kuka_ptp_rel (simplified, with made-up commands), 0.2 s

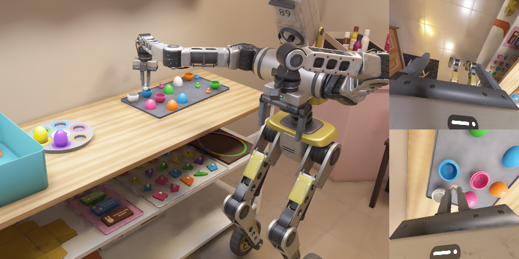R joints 88 40 94 72 90 87 33, 177 -701 91, -1 1 -100, -57 82 1, 15. L joints 131 34 -117 72 -58 99 -148, 499 235 328, 0 0 -100, 0 -100 0, 110. Torso joints 328. Base. Camera 1468 793 882, -66 -59 -46, -69 72 5

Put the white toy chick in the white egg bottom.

R: PTP_REL {A1 -0.14, A2 1.74, A3 0.09, A4 -10.26, A5 -0.44, A6 0.05, A7 8.52}
R: GRIP(13.4)
